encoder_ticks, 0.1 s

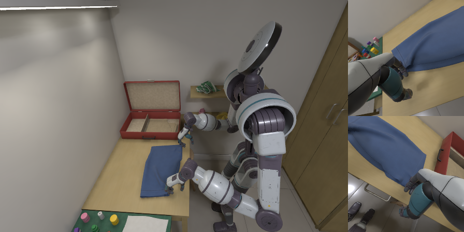R joints -1 19 -13 132 13 -107 23, 365 -181 77, -40 0 -91, 91 -1 -40, 53, tips 21 21 153, 30 94 155, 6 95 154. L joints -4 23 -11 128 9 -84 27, 432 218 45, -14 -2 -99, -99 -7 14, 44, tips 21 -26 153, 30 -90 155, 5 -90 155. Torso joints 568. Base. Camera 337 835 1056, 11 -82 -56, -99 -9 -6
2040,2268,1905,3552,2200,833,2312,53,21,21,153,30,94,155,6,95,154,1999,2313,1925,3504,2146,1090,2351,44,21,-26,153,30,-90,155,5,-90,155,568,0,0,2048

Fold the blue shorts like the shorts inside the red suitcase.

2069,2265,1908,3556,2211,798,2311,53,21,21,153,29,94,155,6,95,154,1998,2318,1932,3538,2154,1054,2353,44,21,-26,153,30,-90,154,6,-90,155,568,0,0,2048
